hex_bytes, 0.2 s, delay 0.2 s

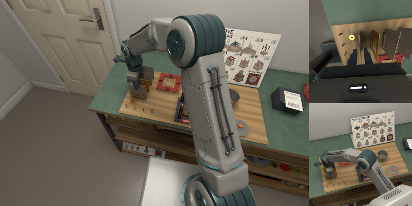R -90 589 534, 0 100 0, 24 0 97, 20. Camera 710, 0 81 58, 100 0 0

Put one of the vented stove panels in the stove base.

80A7FB848800800800D22
